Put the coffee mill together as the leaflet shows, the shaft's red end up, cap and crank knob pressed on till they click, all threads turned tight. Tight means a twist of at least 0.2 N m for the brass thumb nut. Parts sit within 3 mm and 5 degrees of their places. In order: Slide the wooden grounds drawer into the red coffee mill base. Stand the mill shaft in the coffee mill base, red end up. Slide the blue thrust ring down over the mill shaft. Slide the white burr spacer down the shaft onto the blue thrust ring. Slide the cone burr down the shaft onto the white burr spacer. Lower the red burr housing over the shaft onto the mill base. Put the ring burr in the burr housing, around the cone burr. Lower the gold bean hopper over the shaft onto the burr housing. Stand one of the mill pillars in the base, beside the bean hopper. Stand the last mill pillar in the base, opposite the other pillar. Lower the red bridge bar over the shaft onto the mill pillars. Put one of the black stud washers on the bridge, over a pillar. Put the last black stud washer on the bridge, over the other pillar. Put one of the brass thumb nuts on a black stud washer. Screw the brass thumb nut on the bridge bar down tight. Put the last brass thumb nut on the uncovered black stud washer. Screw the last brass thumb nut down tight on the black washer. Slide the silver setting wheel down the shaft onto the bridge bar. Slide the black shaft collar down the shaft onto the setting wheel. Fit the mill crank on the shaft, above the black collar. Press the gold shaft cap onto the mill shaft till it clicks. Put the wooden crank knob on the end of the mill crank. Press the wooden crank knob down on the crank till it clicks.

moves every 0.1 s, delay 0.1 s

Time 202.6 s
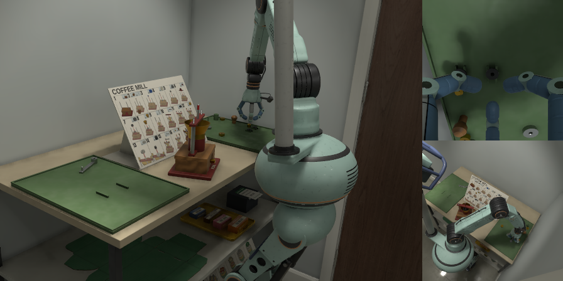C519 R551625705500600501410500457032t500476633i520512632m479512633e555495650

R500515500
R500520501
R500521501
R500518500
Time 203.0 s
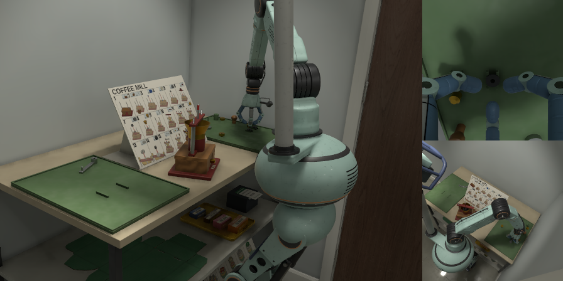C519 R551633705500600501410500457032t500476633i520512632m479512633e554500655

R500513499
R500506500
hold
R500500500
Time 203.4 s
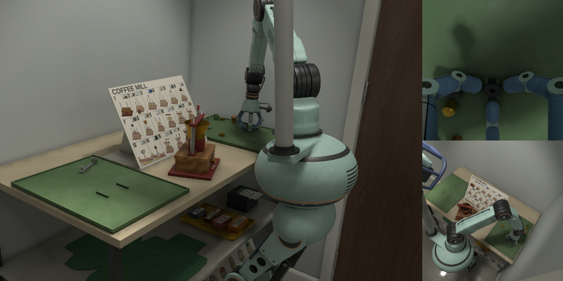C519 R551636705500600501410500457032t500476633i520512632m479512633e554502656

hold
Rt500505500i496498500m504498500
hold
Rt500505500i496498500m504497500
Rt500504500i496498500m504497500
Rt500503500i496498500m504497500
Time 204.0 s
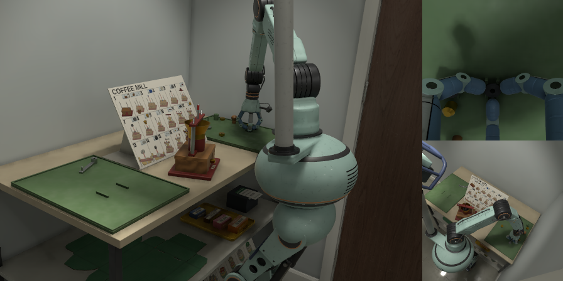C519 R551636705500600501410500457021t500482633i516509633m484509633e554502656

Rt500503500i496497500m505498500
Rt500504500i496497500m505498500
Rt500499500i499500500m501500500
Rt500502498i496498497m503498497
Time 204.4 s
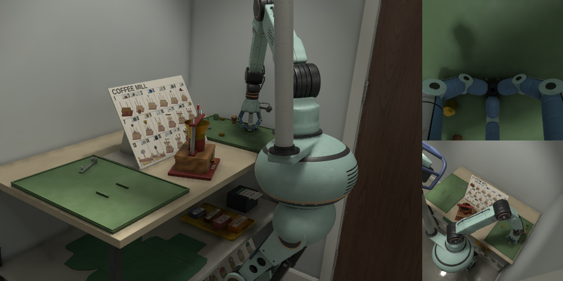C519 R551636705500600501410500457016t500484633i514508633m487507633e554502656

Rt500503497i495497496m505497496
Rm504498497
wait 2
R500491499
R499481497
R495470490
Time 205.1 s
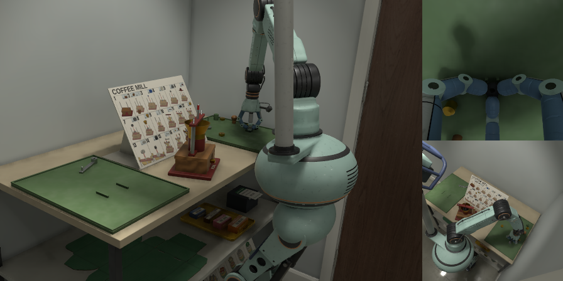C519 R551634705500600501410500457016t500484633i514508633m487507633e554499654

R491463481
R487461473
R484464467499501500500
R482467463
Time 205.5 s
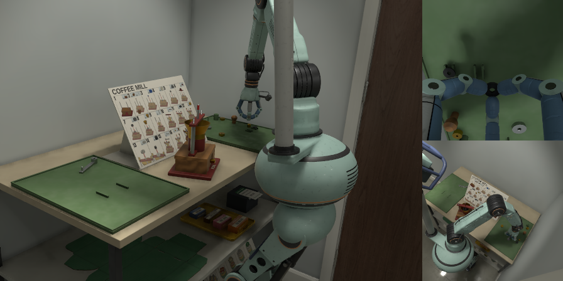C519 R545616693500600501410500457016t500484633i513508633m487507633e552486640

R481469461499501500500
R481472460499502500500
R480473459
R480475458499501500500
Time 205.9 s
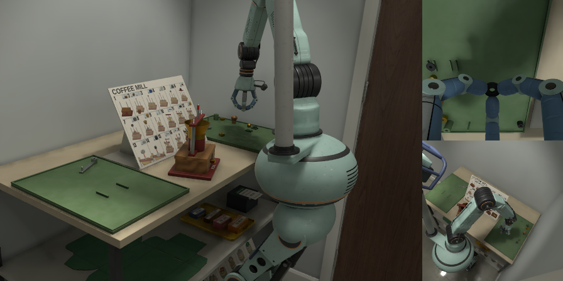C519 R538605678500600501409500459016t500484633i513508633m487507633e552475621

R479476457499501500500
R479478456499501500500
R479479456499501500500
R479480456499502500500
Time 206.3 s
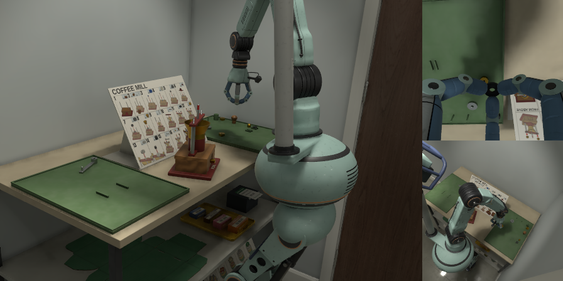C519 R529595659500600501408501461016t500484633i513508633m487507633e555468603

R478482455
R478483455498501501500
R477484455498501501500
R477485454
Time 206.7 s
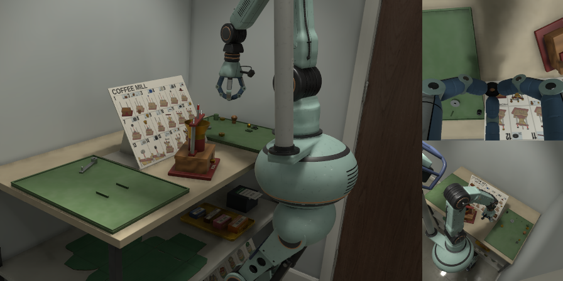C519 R520587639500600501407500463016t500484633i513508633m487507633e563465590

R477486453499501500500
R477487453499502500500
R477489453
R477490453498501501500i495496496m503497498
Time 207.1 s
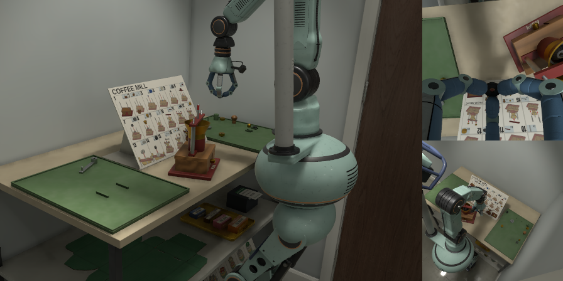C519 R510581618501600501406501465016t500484633i513508633m487507633e570465587

R476492452498501501500
R476494452
R476497452499501501500
R476500453499502501500
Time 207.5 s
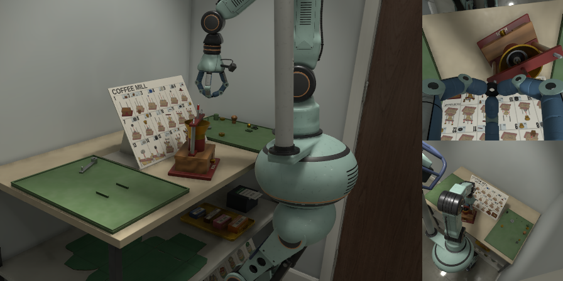C519 R500578597500600501406500466016t500483633i513508632m486507633e569465589

R478504454498501500500
R481510462
R485515470
R492516483
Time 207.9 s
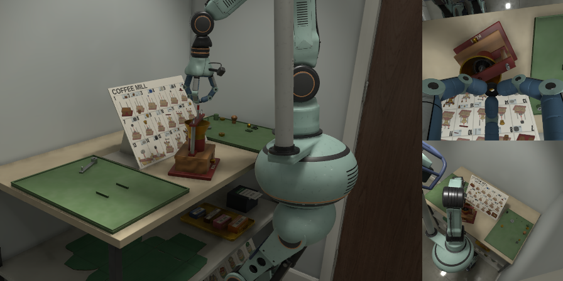C519 R491580579500600501406500467016t500483633i513507632m486507633e558466589

R497514493
R499508499
R500503500
hold
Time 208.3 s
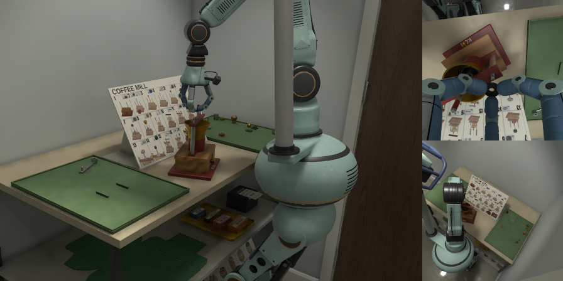C519 R490585576500600500406500467016t500483633i513507632m486507633e554467589

hold
R499506499501500500500i496497497m505498497
R499512499503500500500
R499513499
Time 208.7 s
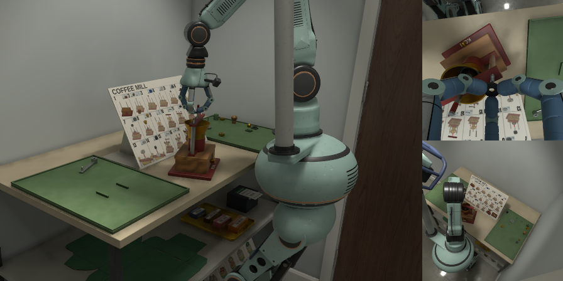C519 R489588576500600502406501467016t500483633i513507632m486507633e552467588

R500511500
R501507500
R500505500
hold
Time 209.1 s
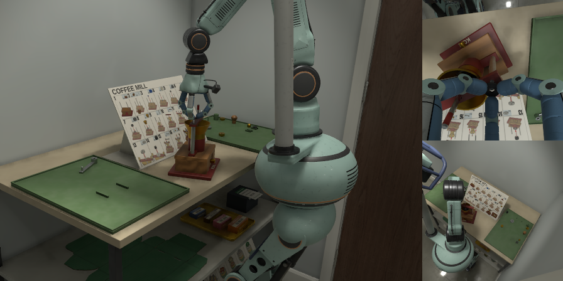C519 R489591576500600502406501467016t500483633i513507632m486507633e549468588

R500501500
hold
hold
R500504500
R500508500
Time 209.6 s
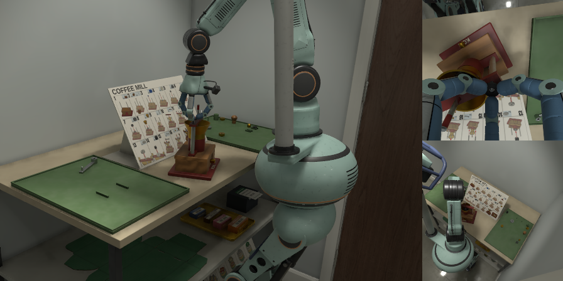C519 R489592576500600502406501467016t500483633i513507632m486507633e548468588

R500508500
R500506500
R500504500
hold
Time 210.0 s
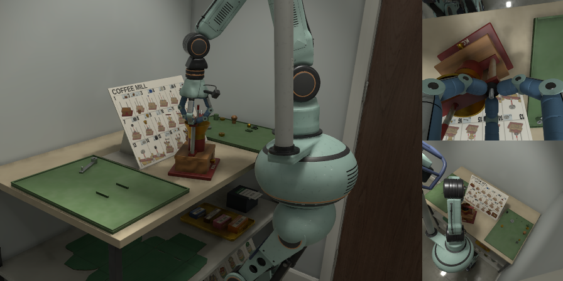C519 R489595576500600502406501467016t500483633i513507632m486507633e546468587

hold
Rt500503498i497497498m503499498
Rt500501499i499499499m501499499
Rt500499500i501501500m499500500
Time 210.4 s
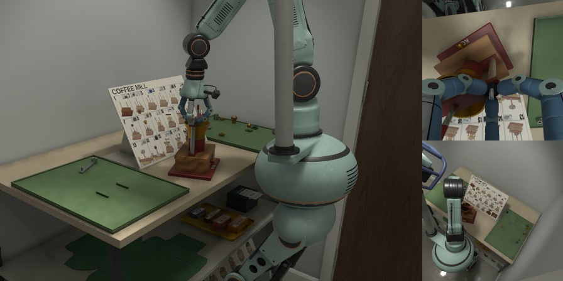C519 R489595576500600502406501467016t500483633i513507632m486507633e546468588

Rt500497500i503502500m497502500
Rt500494500i505503500m495503500
Rt500494500i506504500m493504500
Ri505503500m495504500
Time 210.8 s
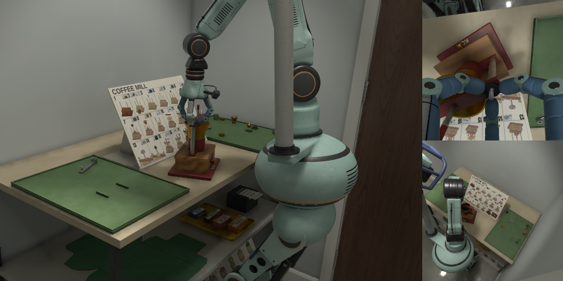C519 R489595576500600502406501467026t500478633i518510632m482509633e546468587

Rt500498500
hold
hold
R500499500
R500493500
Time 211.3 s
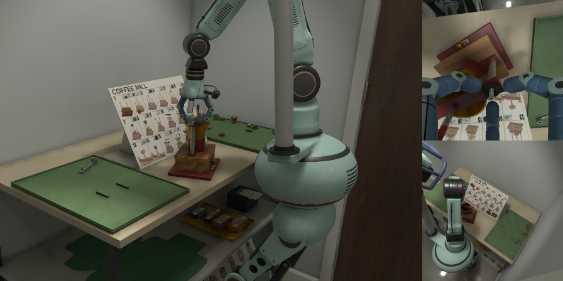C519 R489595576500600502406501467032t500476633i521512632m479512633e546468588

R500486500
R500485500
R500488500
R500493500
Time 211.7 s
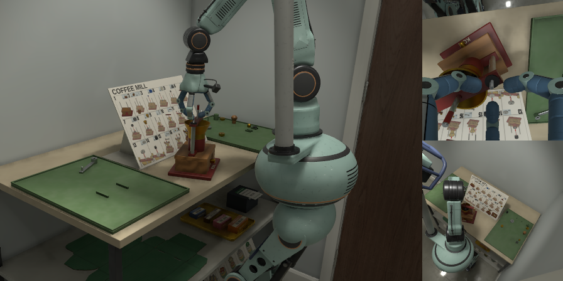C519 R489589576500600502406500467032t500476633i521512632m479512633e551467588

hold
hold
hold
R500492503
R500483508500501500500
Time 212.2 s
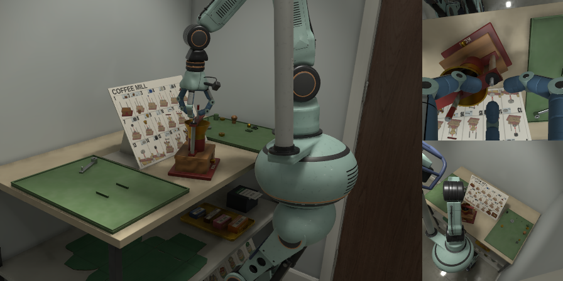C519 R489588576500600502406501467032t500476633i521512632m479512633e552467589

R501479521500502500500
R502479534500503500500
R505484543500505500500
R508489549500507500500
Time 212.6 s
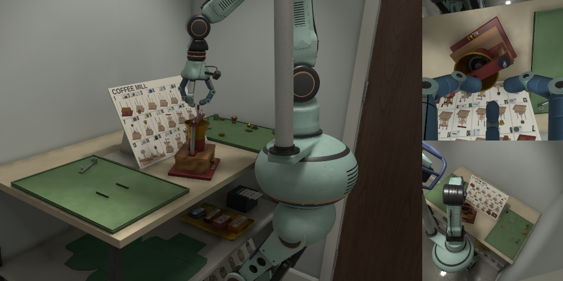C519 R490579587500600501404500470032t500476633i521512632m479512633e561466590

R510495552501508499500
R512499552501509499500
R513502552501510500500
R514504551501510500500
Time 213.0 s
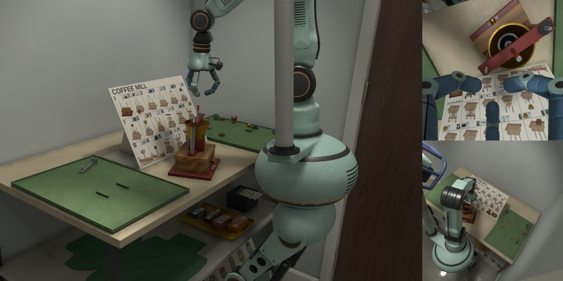C519 R495577609500600501402500483032t500476633i521512632m479512633e563465590

R516506551501510500500
R518508550501510500500
R519510549501510499500
R520511549501510499500
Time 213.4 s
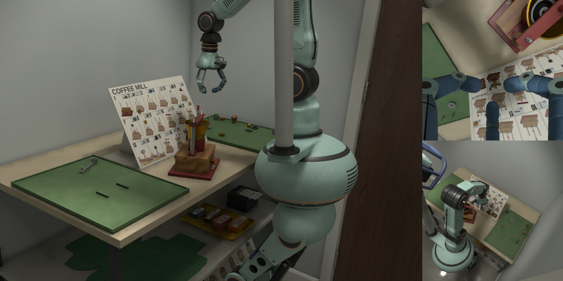C519 R502580631500600500400500498032t500476633i521512632m479512633e559466593

R520512548501510500500
R521513547502509500500
R522513546502509499500
R524515546501510499500
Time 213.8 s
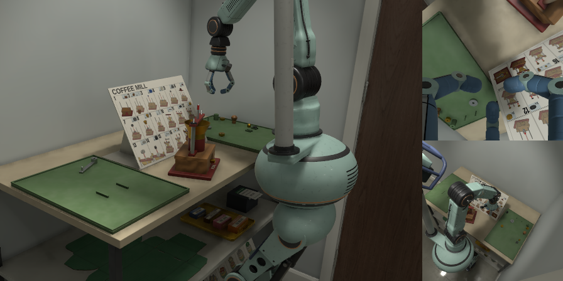C519 R511585652500600500401500512032t500476633i521512632m479512633e553468602

R524516545501510500500
R525517544501510500500
R526518543501509499500
R527519543501509499500
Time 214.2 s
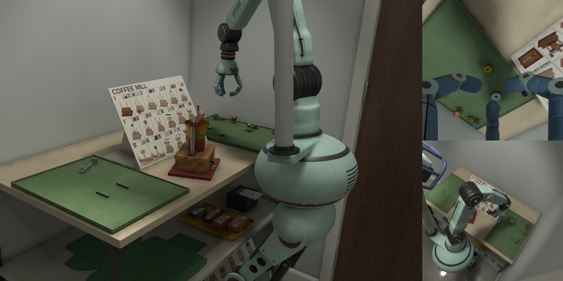C519 R522592672500600500404500527032t500476633i521512632m479512633e550473615

R527520541501510500500
R528521540501510500500
R528522539501510500500
R529523538500510500500
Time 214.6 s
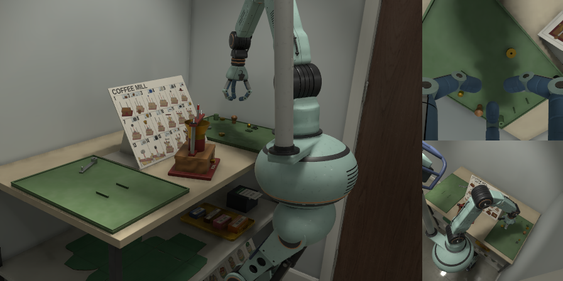C519 R534600690499600500408499540032t500476633i521512632m479512633e551480630

R530524537500509499500
R530525535501509499500
R530527533501507500500
R529528530501505500500
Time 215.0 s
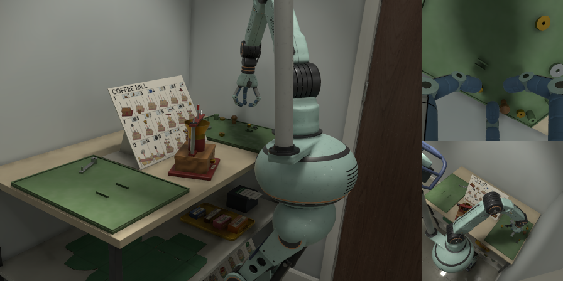C519 R547611706500600500415500553032t500476633i521512632m479512633e555490645

R526528524501504500500
R521526518
R513520511
R507515505
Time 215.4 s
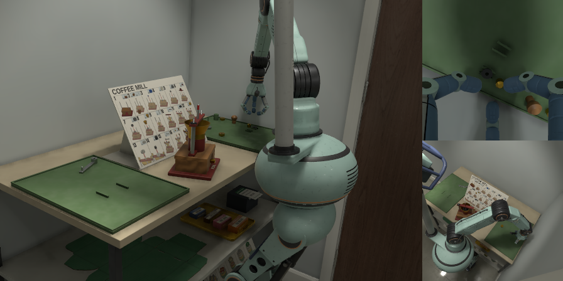C519 R557622715499600500417499556032t500476633i521512632m479512633e559499655

R503508502
hold
hold
hold
R499507500
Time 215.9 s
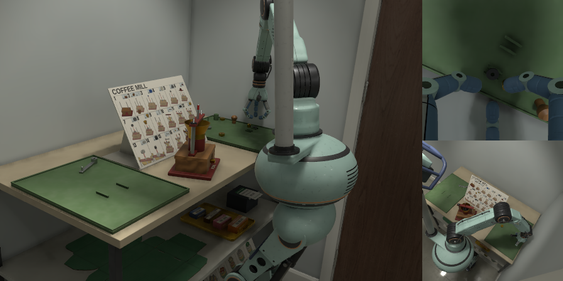C519 R559625716499600500417499556032t500476633i521512632m479512633e559500656

R499515500
R500520500
R500521500
R500518500
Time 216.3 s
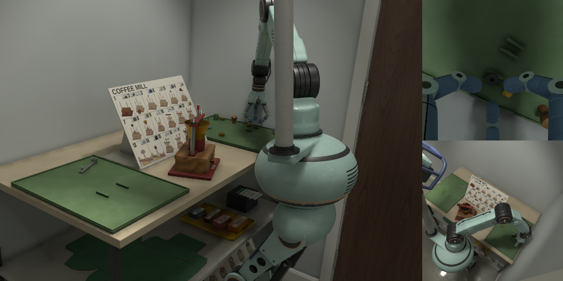C519 R558632716499600500417499556032t500476633i521512632m479512633e559505660

R500513500
hold
hold
R500500500
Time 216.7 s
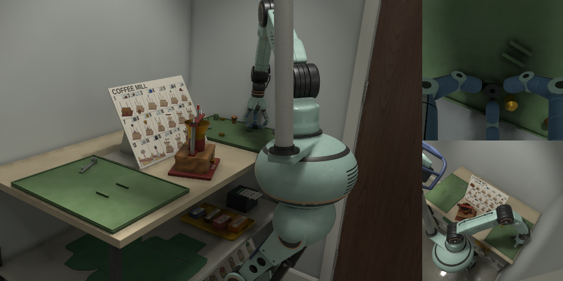C519 R558636716499600500417499556032t500476633i521512632m479512633e559507661

hold
Rt500506500i496498500m504498500
hold
Rt500506500i496498500m504497500
Rt500504500i496498500m504497500
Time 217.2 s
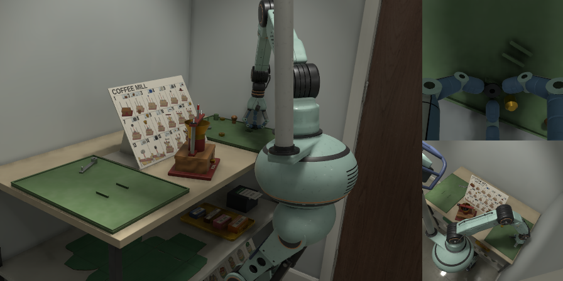C519 R558636716499600500417499556024t500481633i518510632m482511633e559507661

Rt500503500i496498500m504497500
Rt500503500i496497500m505498500
Rt500504500i496497500m505498500
Rt500499500i500499500m501500500
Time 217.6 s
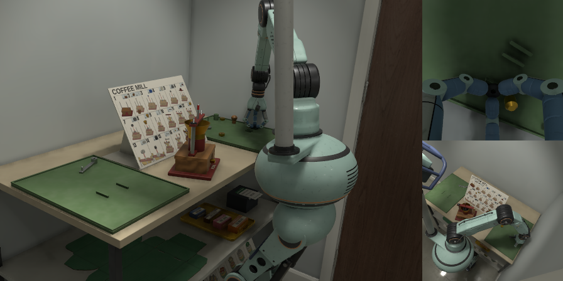C519 R558636716499600500417499556016t500485633i514508633m486508633e559507661

Rt500501498i497498497m503498497
Rt500502497i495497496m505497496
hold
Ri495498497
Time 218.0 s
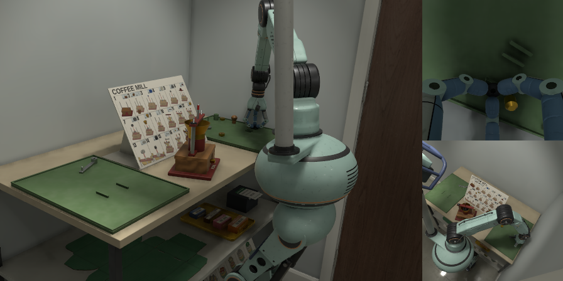C519 R558636716499600500417499556016t500484632i514507633m486507633e559507661

hold
hold
R500491499
R499481497
